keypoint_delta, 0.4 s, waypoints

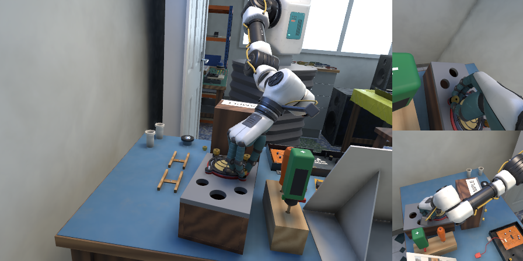R 140 318 575, 0 100 0, -87 0 -50, 9, tips 14 35 123, 24 60 125, 6 59 125, -10 43 56, -22 42 51. Base. Camera 456, 2 36 93, 100 -7 0

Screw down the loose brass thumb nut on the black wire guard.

R499500500495500514507501488t500498500i500502500m500502500r500499500l501499501 B500500500
